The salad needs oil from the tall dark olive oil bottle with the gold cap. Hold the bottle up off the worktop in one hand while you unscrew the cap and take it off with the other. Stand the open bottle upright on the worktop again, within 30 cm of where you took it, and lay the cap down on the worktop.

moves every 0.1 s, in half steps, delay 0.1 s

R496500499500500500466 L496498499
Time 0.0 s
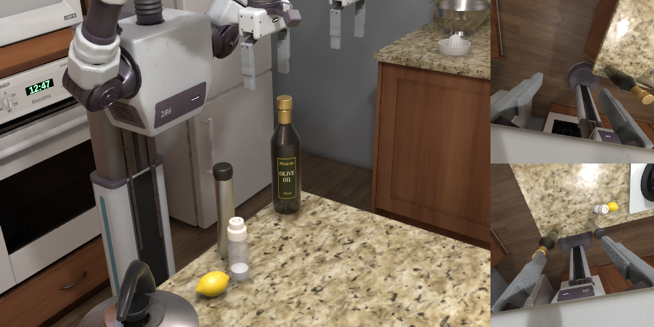C528 R505607544500600500438500421104e441537539 L556613621500600500439500421104e523542674

R496500502 L494502498496504499500
R498500503 L492506494491510498500
R503500510e506498512 L487516490485516496500e504514541
R506500515500498500500 L479526484478524496500e507524556
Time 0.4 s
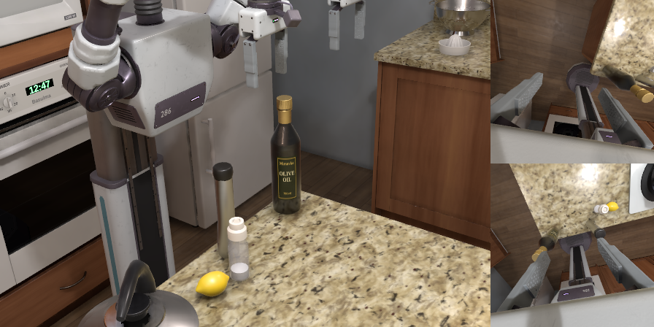C528 R505607545500600500438500421083e441538539 L556614620500600497435497424104e524543676

R508500519 L472534481474528495500
R508500519 L469536478471530495500
R508502519500498500500 L472536478472530496500
R509502517500496500500 L473536476471530498500
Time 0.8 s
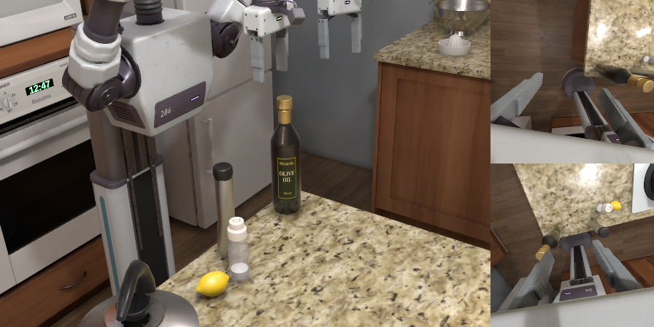C528 R507607548500600500439500421070e443537541 L551621617501598480422488438104e526549688

R509502517 L471534475471530495500
R508502519 L470534477471530495500
R505502519500498497500 L469534478471530495500
R507500518 L469534478472530496500
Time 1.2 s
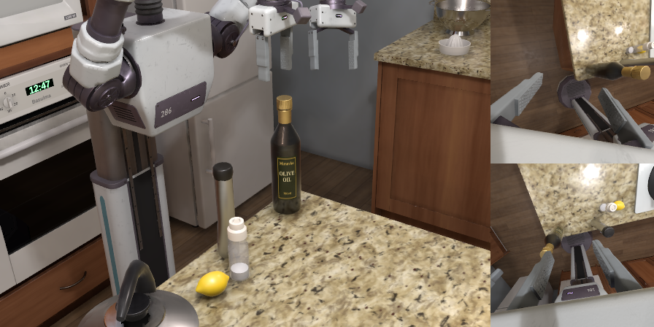C528 R510608552500600500441500419070e446538543 L546629611497591460410480461104e532564702

R508500516500498500500 L469534478472530496500
R509502517500498500500 L472534478472530496500
R509504517500496500500 L472536481471530495500
R510502520 L472536481471530495500
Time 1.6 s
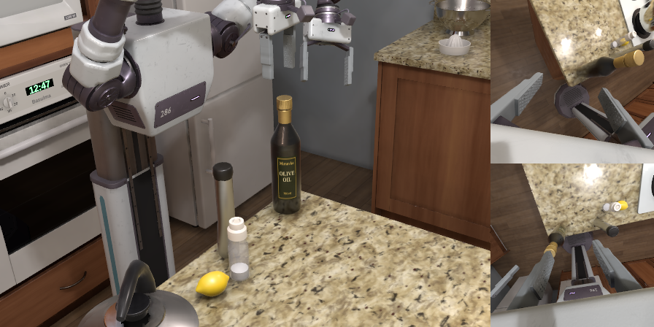C528 R512608555500600500442500419070e448538545 L541635608491584446405478480104e535574707

R508500519 L469534481471530495500
R507500521500498500500 L472534481471530495500
R507502518 L472534481471530495500
R508502519500498500500 L473536482472530496500
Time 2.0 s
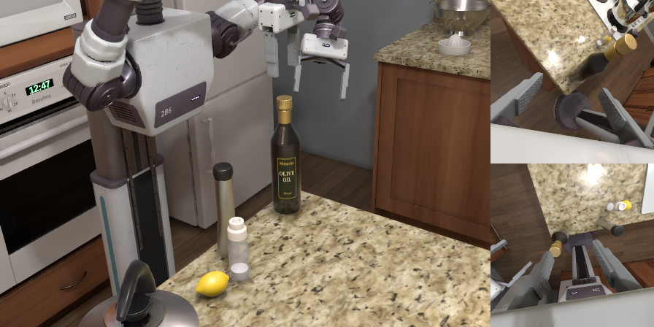C528 R514609559500600500443500418070e450538547 L536642604482573434402479504104e537589713

R509502517501498498500 L475536483472528496500
R508502519 L475536483472528496500
R507502518500498500500 L474536485471530495500
R507500518500498500500 L475536486472530494500
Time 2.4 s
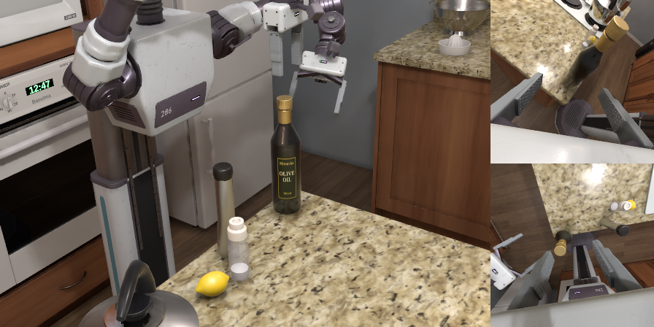C528 R516609563500600500444500417070e453539549 L532649601470560426405485527104e538600716

R508500516500496500500 L479536488472530494500
R508500516 L481530488474530495500
R503502512 L485522491475526496500
R501500508 L489514494480520497500
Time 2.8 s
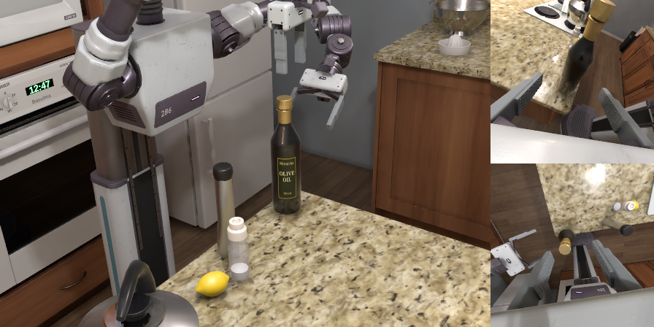C528 R519610566500600500446500416070e455540553 L528656598455546424413496549104e541602712

R498500503 L491508498487512497500
hold
hold
L497498500500500500500
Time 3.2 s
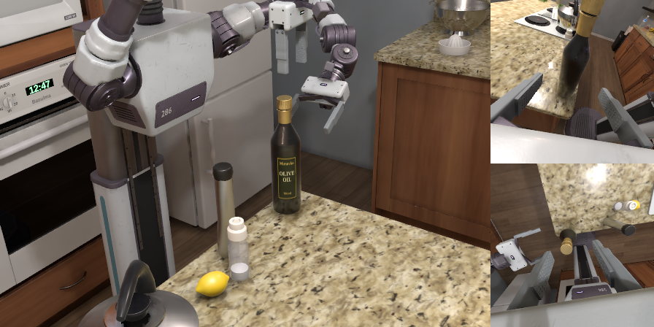C528 R519610567500600500446500416070e456540553 L528657598451542424416500554104e542602711

hold
L498498499
hold
hold
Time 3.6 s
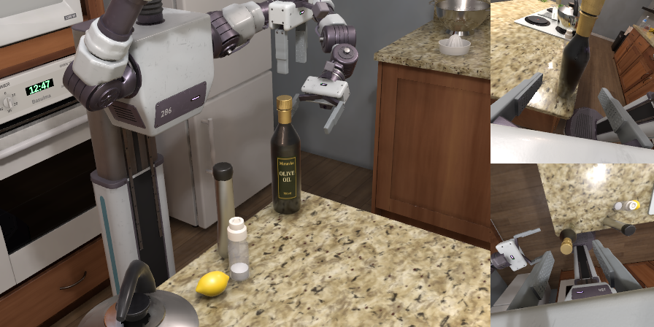C528 R519610567500600500446500416070e456540553 L528657598451542424416500554104e542602711

R494498501 L493496499
R492498501 L491494498
hold
hold
hold
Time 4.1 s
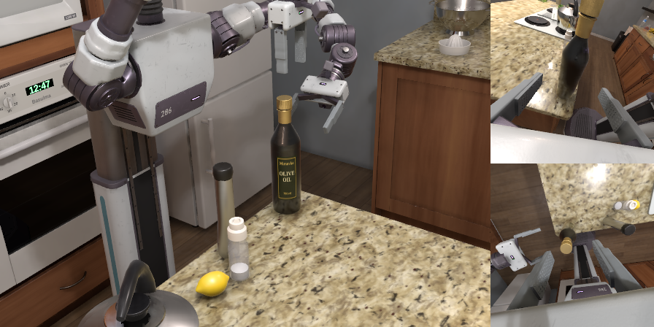C528 R518610567500600500446500416070e455540553 L527657598451542424416500554104e542602711

hold
L491508488
L482518474
L467532451
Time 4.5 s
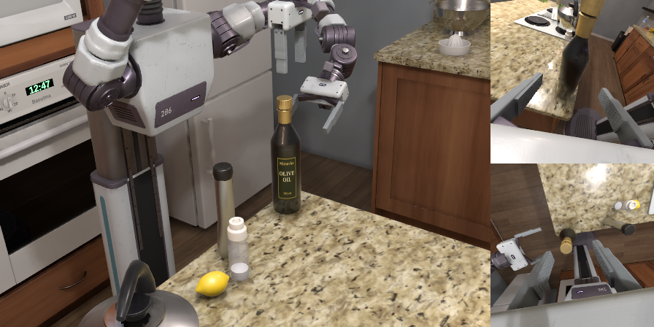C528 R518610567500600500446500416070e455540553 L526658596451542424416500554104e544601708

L456540436e554468398
L449546425e561460370
L449544425500500500500e555470360
R496498499 L453538433e542488371
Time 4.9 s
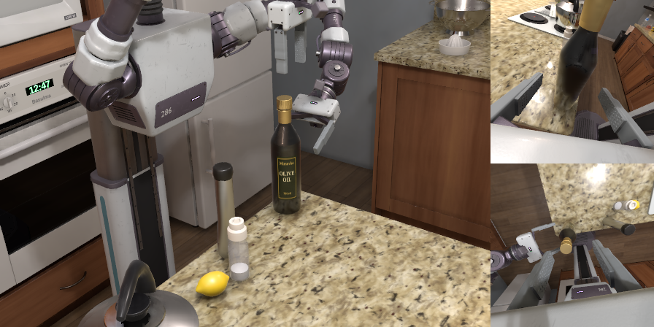C528 R518610567500600500446500416070e455540553 L518667582451542424416500554104e555594686

L459530445500500500460e529500394
L469520461500500500460e518506425
L481512475500500500460e510506452
L490506490500500500460e505502474
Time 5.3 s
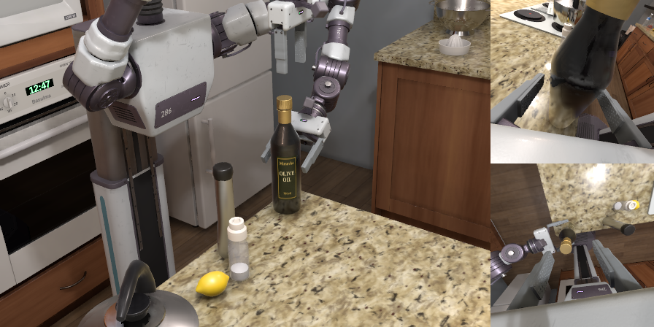C528 R518610567500600500446500416070e455540553 L512672574450542424416499555090e559595670

L495500496500500500460e501502488
L496500499500500500460e501502498
L496500499500500500460e501502498
L496500499501500498490
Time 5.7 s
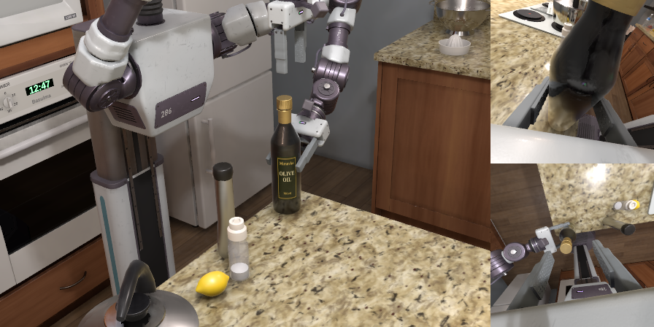C528 R518610567500600500446500416070e455540553 L512672573450542424416499555069e560595669

L496500499501500498490
L497500500500500500490
L497500500
hold
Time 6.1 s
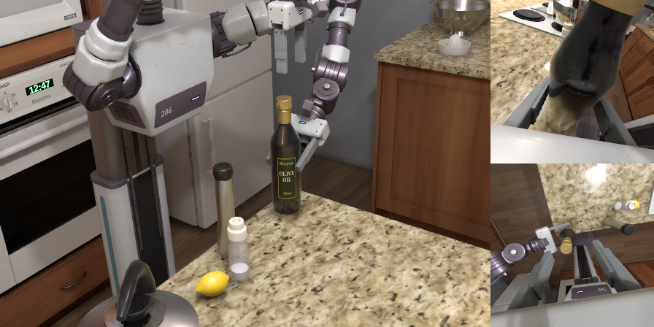C528 R518610567500600500446500416070e455540553 L512672573450542424416499555069e560595669

hold
L496488499
L497474500
L496452499
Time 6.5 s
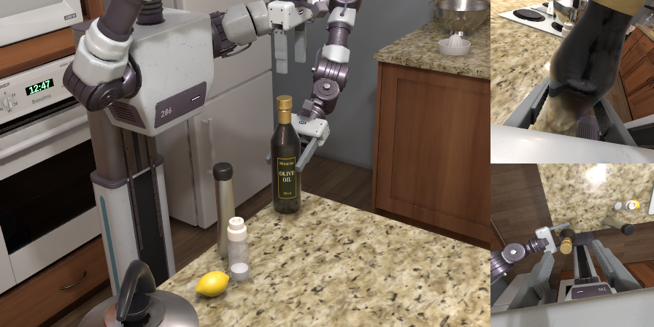C528 R518610567500600500446500416070e455540553 L512672573450543424416499555069e560594669

L496438499498500499500
L496436499
L497448500
L498468499
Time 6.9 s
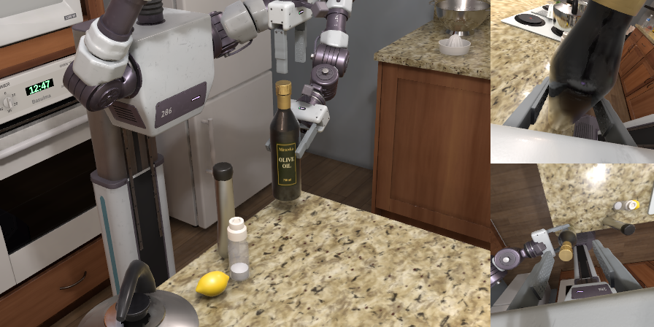C528 R518609567500600500446500416070e455539553 L512660573450543425416499555069e556586673

hold
hold
hold
hold
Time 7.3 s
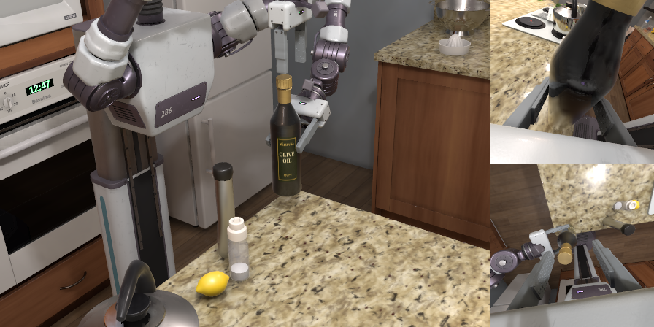C528 R519610567500600500446500416070e455539553 L512659573450543424416499555069e556585673

hold
L494496501
L493496502
hold
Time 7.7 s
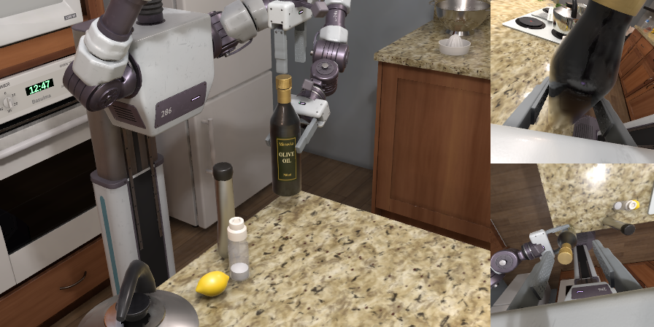C528 R518609567500600500446500416070e455539553 L512659573450543424416500555069e556585673

L496496502
hold
hold
L515496461
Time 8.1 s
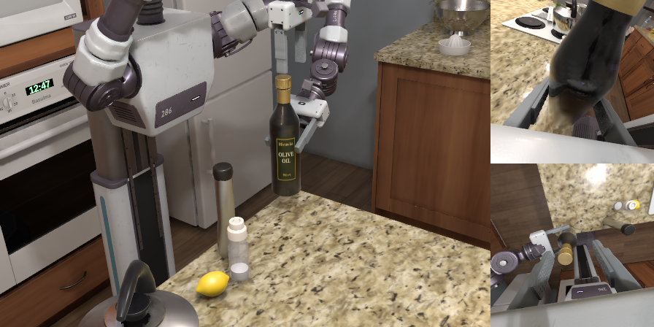C528 R518610567500600500446500416070e455539553 L512659573450543424416499555069e556585674

L528496428
L526494431
L510496465
hold
